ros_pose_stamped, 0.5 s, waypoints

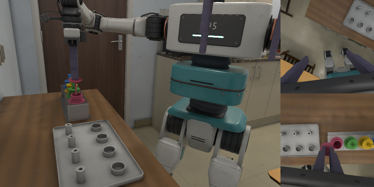R 353 -408 186, 1 0 -100, -69 -73 -1, 13. L 355 112 327, 0 0 -100, 0 -100 0, 128. Base. Camera 848 163 367, -82 -48 -32, -52 85 5
right_pose: {position: {x: 0.3533, y: -0.4085, z: 0.1861}, orientation: {x: -0.929, y: 0.370, z: -0.003, w: 0.003}}
right_gripper: {position: 0.0133}
left_pose: {position: {x: 0.3555, y: 0.1117, z: 0.3269}, orientation: {x: 1.000, y: 0.000, z: -0.001, w: 0.001}}
left_gripper: {position: 0.1280}
base: {forward: 0.0000, left: 0.0000, turn_left: 0.000}

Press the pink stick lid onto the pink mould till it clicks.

right_pose: {position: {x: 0.3210, y: -0.4421, z: 0.1849}, orientation: {x: -0.929, y: 0.370, z: 0.000, w: 0.001}}
right_gripper: {position: 0.0075}
left_pose: {position: {x: 0.3555, y: 0.1118, z: 0.3269}, orientation: {x: 1.000, y: 0.000, z: 0.000, w: 0.000}}
base: {forward: -0.0002, left: 0.0000, turn_left: 0.000}
